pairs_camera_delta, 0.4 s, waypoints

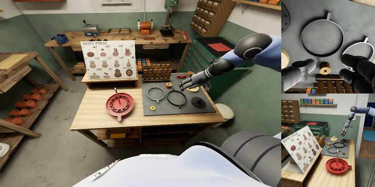R 328 -43 670, -21 34 92, -97 7 -25, 45, tips 0 -35 177, 15 33 178, -15 33 178. Base. Head -10 50. Camera 1540, -1 -64 -77

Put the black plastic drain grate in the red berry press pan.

position x=+144 y=+52 z=+43 rotation rx=-3.3 ry=+1.1 rz=-7.3 grip=+1 thumb thumb_x=+0 thumb_y=+0 thumb_z=+0 index index_x=+0 index_y=+0 index_z=+0 middle middle_x=+0 middle_y=+0 middle_z=+0 | base forward=+0 left=+0 turn_left=+0.0
